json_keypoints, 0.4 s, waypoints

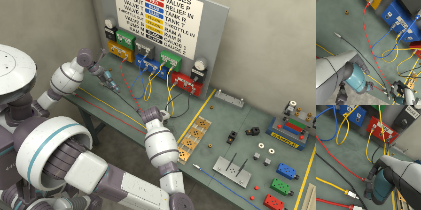R 576 -252 828, -11 3 -99, 98 -14 -11, 2, tips 24 41 133, 28 71 136, 9 56 79. L 576 42 966, -15 -90 -40, -39 -32 86, 16, tips 21 -33 154, 23 -83 154, 9 -54 93. Base. Camera -68 -651 2067, 50 32 -80, 56 -83 2
{"right": {"points": [589.2, -255.7, 947.0, 565.6, -250.7, 828.9, 587.1, -253.8, 826.5], "thumb": [24.3, 41.0, 133.4], "index": [27.6, 70.9, 135.7], "middle": [8.5, 55.5, 78.9]}, "left": {"points": [594.3, 150.3, 1014.7, 568.8, 36.4, 981.7, 582.7, 47.7, 951.0], "thumb": [21.4, -32.5, 153.6], "index": [23.2, -82.7, 154.5], "middle": [8.6, -54.2, 93.3]}, "base": [0.0, 0.0, 0.000]}

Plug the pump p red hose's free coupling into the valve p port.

{"right": {"points": [543.2, -215.2, 971.3, 535.9, -210.5, 851.2, 555.8, -209.4, 851.7], "thumb": [25.2, 51.4, 129.0], "index": [29.1, 61.4, 130.7], "middle": [8.6, 54.9, 79.3]}, "left": {"points": [593.8, 150.0, 1015.0, 568.5, 36.1, 981.8, 582.4, 47.5, 951.2], "thumb": [21.6, -32.5, 153.7], "index": [23.1, -82.8, 154.5], "middle": [8.5, -54.2, 93.4]}, "base": [0.1, 0.0, 0.000]}
